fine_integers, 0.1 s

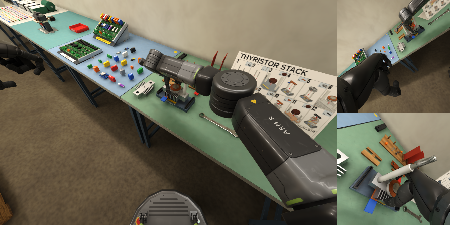R 643 -26 90, -8 -16 -98, 81 -59 3, 70, tips 15 4 124, 24 88 125, 6 90 125, -10 41 61, -21 40 55. L 406 400 318, 0 0 -100, -82 57 0, 30, tips 16 -16 107, 16 -78 108, 6 -44 74, -10 -40 66, -21 -39 59. Base. Head 0 48. Camera 105 3 560, 62 0 -79, 0 -100 0
64310,-2610,9039,27000,13627,-2254,7037,1472,362,12423,2389,8835,12521,575,8961,12548,-968,4110,6115,-2108,3958,5528,40639,40043,31761,-14628,27784,-55,2957,1601,-1610,10683,1617,-7763,10766,611,-4371,7395,-985,-3997,6602,-2145,-3933,5917,0,0,0,-2,8369

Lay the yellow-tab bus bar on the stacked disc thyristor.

64301,-2579,9054,26997,13633,-2251,7074,1494,335,12420,2385,8935,12513,569,8946,12545,-969,4129,6391,-2098,3946,5740,40628,40050,31767,-14630,27780,-63,2992,1592,-1593,10660,1634,-7747,10760,612,-4372,7406,-991,-3981,6537,-2126,-3934,5919,11,2,0,18,8369
